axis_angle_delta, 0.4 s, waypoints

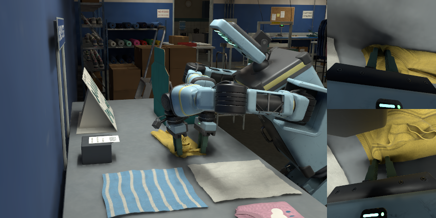R 407 127 16, 11 3 -99, 24 -97 0, 21. L 503 147 17, -12 -1 -99, 24 -97 -2, 20. Base. Camera 631 1450 515, -5 -97 -24, -100 5 0

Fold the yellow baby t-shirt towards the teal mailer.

right position: 0.1 -0.4 -0.3; rotation: 0.16 0.98 -0.11 0.3; gripper: 0.6
left position: 0.1 -0.4 -0.4; rotation: 0.51 0.86 0.03 0.2; gripper: 0.6
